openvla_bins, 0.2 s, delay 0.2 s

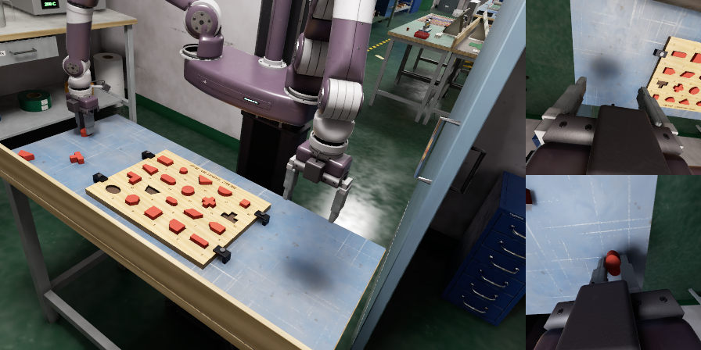R -603 -159 1264, -13 82 56, -88 -36 31, 26. L 97 57 747, -15 82 55, -83 -41 39, 94. Base. Camera 682, 15 -82 -55

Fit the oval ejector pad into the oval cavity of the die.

135 122 115 126 137 135 2 128 128 128 128 128 128 255 128 128 128
